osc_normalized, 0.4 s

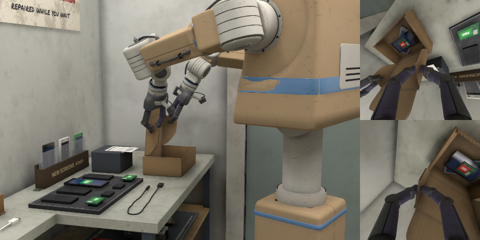R 623 -182 165, 53 9 -85, -68 65 -36, 0, tips 0 -8 146, 0 7 145. L 534 4 164, 40 -27 -88, 14 96 -23, 0, tips 0 6 146, 0 -8 147. Base. Camera -476 1052 398, 64 -75 -14, -76 -65 0

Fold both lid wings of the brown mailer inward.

[-0.069, 0.037, -0.016, 0.213, 0.046, -0.396, 1.00, 0.000, 0.000, 0.000, 0.000, 0.000, 0.000, -0.016, -0.079, -0.019, -0.152, 0.065, 0.393, 1.00, 0.000, 0.000, 0.000, 0.000, 0.000, 0.000, 0.000, 0.000, 0.000]
